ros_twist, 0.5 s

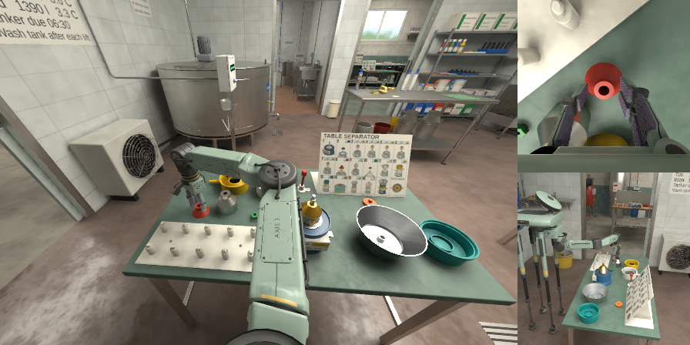R 751 295 41, 0 0 -100, 57 82 0, 52. Base. Camera 244 5 586, 81 5 -58, 6 -100 0

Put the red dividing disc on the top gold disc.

twist: {linear: {x: 0.001, y: -0.001, z: -0.002}, angular: {x: 0.00, y: 0.00, z: 0.00}}
gripper: {position: 0.026}
cmd_vel: {linear: {x: 0.000, y: 0.000}, angular: {z: 0.000}}
